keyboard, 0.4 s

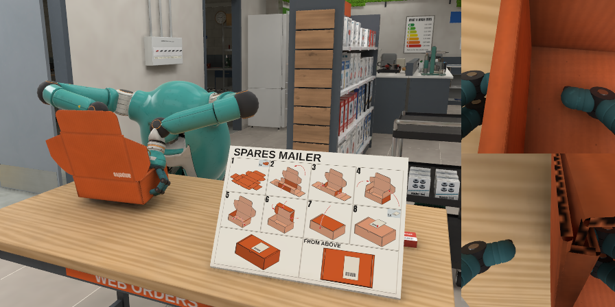R -500 434 1449, -12 97 -22, 93 4 -37, 38, tips 0 -27 129, 12 28 132, -12 28 132. L -280 455 1318, -16 86 -49, -94 2 35, 36, tips 0 27 129, 12 -26 131, -12 -26 131. Base. Camera 501, 0 24 97, 100 1 0

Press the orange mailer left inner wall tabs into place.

R> d6 f19 s17 k6 j3 x1 index 0 -2 -1 middle 0 -1 -1 L> d4 f19 s20 k6 j4 x1
